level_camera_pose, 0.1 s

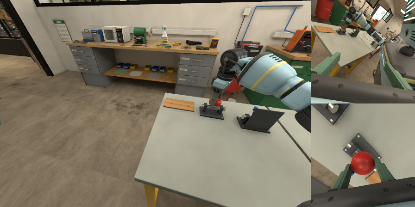R 310 340 470, -1 100 0, -72 0 -69, 57. L -268 119 81, 94 24 23, 30 -38 -87, 110. Base. Camera 433, 0 61 79, 100 0 0
R577585367499600500428500431057 L433530270594524523530462413110 B500500500

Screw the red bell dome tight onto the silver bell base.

R577585367499600500428499431043
